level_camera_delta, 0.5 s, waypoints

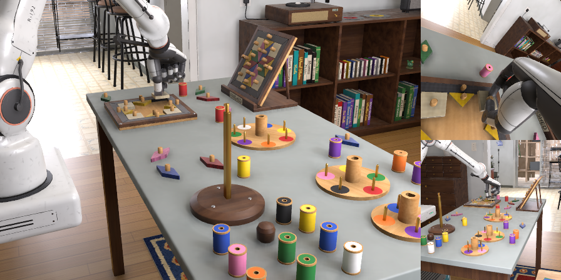R -164 447 1524, 0 100 5, 16 -5 99, 0, tips 24 51 154, 26 79 156, 9 63 89, -14 60 80, -31 59 73. Base. Camera 1246, -1 37 93, 100 1 0

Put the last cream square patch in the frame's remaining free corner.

R501505499501500500500t501505497i501494497m500500500r500500500l501500500 B500500500
